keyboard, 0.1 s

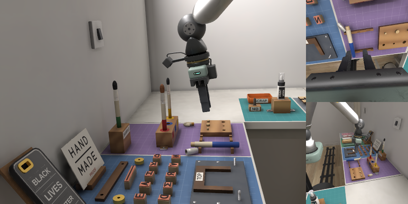R 137 244 868, 15 99 -3, 25 -1 97, 28. Base. Camera 374, -2 25 97, 100 7 0

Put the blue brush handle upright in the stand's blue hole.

> d2 f13 s7 k1 q1 l5
